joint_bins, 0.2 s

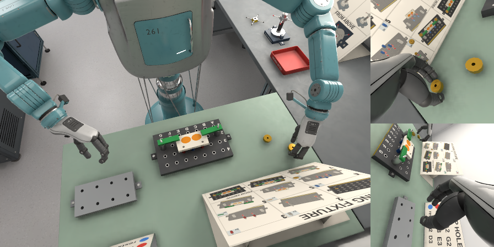R joints 67 81 -72 118 81 -31 -31, 489 -303 163, 42 -6 -91, 46 87 15, 38, tips 15 21 124, 24 73 126, 6 73 125. L joints 71 55 -85 72 93 -33 -20, 581 350 21, 0 0 -100, -87 50 0, 38, tips 15 -20 124, 24 -73 125, 6 -73 125. Torso joints 306. Base. Camera 777 -79 719, -50 9 -86, 26 97 -4

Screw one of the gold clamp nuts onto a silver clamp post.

128 128 128 128 128 128 128 100 128 128 128 128 128 128 128 128 128 127 127 128 127 128 129 127 101 128 128 128 128 128 128 128 128 128 128 128 128 128
